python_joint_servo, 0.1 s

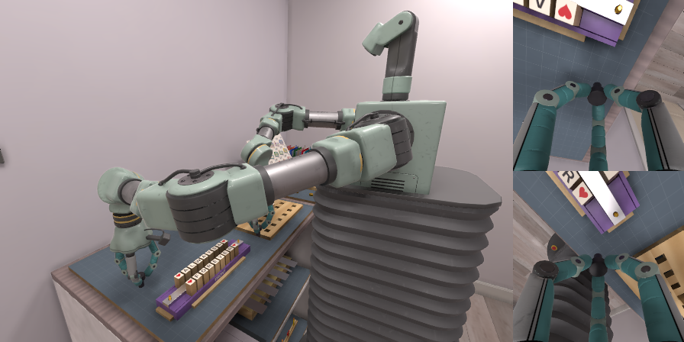R joints 96 -12 -108 93 -110 84 -29, 367 153 107, 1 0 -100, 31 -95 0, 21, tips 0 -18 146, 15 9 147, -17 9 146. L joints 73 55 -78 71 -131 102 119, 544 459 78, 0 0 -100, -71 70 0, 20, tips 0 16 146, 17 -10 146, -16 -9 146. Torso joints 383. Base. Camera 42 754 492, 46 -84 -28, -88 -47 -2
right.servo_j([1.676, -0.207, -1.885, 1.623, -1.912, 1.458, -0.508])
right.gripper.move(0.021)
right.move_thumb(0.000, -0.018, 0.146)
right.move_index(0.015, 0.009, 0.147)
right.move_middle(-0.017, 0.009, 0.146)
left.servo_j([1.281, 0.962, -1.366, 1.239, -2.280, 1.788, 2.075])
left.gripper.move(0.020)
left.move_thumb(0.000, 0.016, 0.146)
left.move_index(0.017, -0.010, 0.146)
left.move_middle(-0.016, -0.009, 0.146)
torso.move(0.383)
base.move(0.000, 0.000, 0.000)

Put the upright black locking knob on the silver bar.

right.servo_j([1.726, -0.222, -1.895, 1.559, -1.827, 1.439, -1.027])
right.gripper.move(0.006)
right.move_thumb(0.000, -0.013, 0.144)
right.move_index(0.007, 0.004, 0.143)
right.move_middle(-0.010, 0.005, 0.143)
left.servo_j([1.333, 1.007, -1.371, 1.320, -2.291, 1.862, 2.111])
left.gripper.move(0.005)
left.move_thumb(0.000, 0.010, 0.143)
left.move_index(0.009, -0.005, 0.142)
left.move_middle(-0.007, -0.004, 0.142)
